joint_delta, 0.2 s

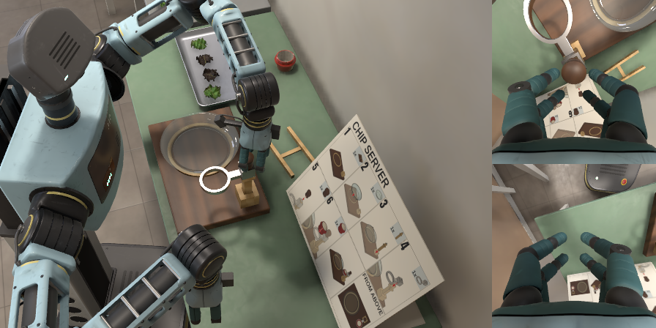R joints 142 77 -122 125 -70 99 130, 362 -300 200, 0 1 -100, -12 99 1, 18, tips 19 -17 131, 19 17 131, -19 17 131, -19 -17 131. L joints 122 22 -105 95 -61 86 149, 439 42 209, 0 0 -100, 16 99 0, 40, tips 18 28 131, 19 -28 131, -19 -22 130, -19 22 130. Torso joints 668. Base. Camera 455 -683 1200, -3 58 -81, 100 6 1

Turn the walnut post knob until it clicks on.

R500501500501499500500500t500500500m500500500r500501500 L505499505496505508499498t500499500i500501500m500496501r500504501 B500500500
